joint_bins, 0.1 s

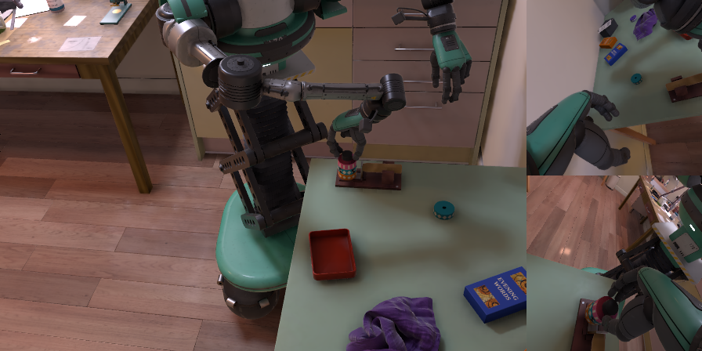R joints 94 -3 -97 65 110 -112 -144, 413 41 86, 1 1 -100, -83 -56 -1, 31, tips 15 24 124, 23 70 125, 6 70 125, -10 42 59, -22 41 53. L joints 60 97 -49 133 77 -56 30, 426 300 180, 1 1 -100, -97 23 0, 54, tips 15 -12 124, 24 -81 126, 6 -81 125, -10 -41 66, -21 -39 60. Torso joints 235. Base. Camera 1336 -498 993, -70 24 -67, 41 91 -10

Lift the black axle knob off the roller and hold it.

125 140 133 135 137 143 162 87 128 128 128 128 128 128 128 128 128 128 128 128 127 128 127 128 128 128 128 128 128 128 142 128 128 128 128 128 128 128 128 128 128 128 128 128 128 128 128 128 128 128
